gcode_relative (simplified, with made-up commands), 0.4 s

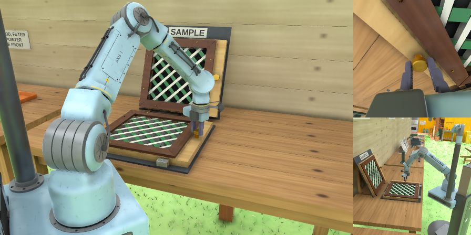R 542 220 64, 1 0 -100, -20 98 0, 28. Base. Camera -24 -606 524, 45 81 -37, 87 -49 0

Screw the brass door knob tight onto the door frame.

G91 G1 X-0.4 Y-0.1 Z0.0 A0.2 B0.0 C-0.2 S43.7
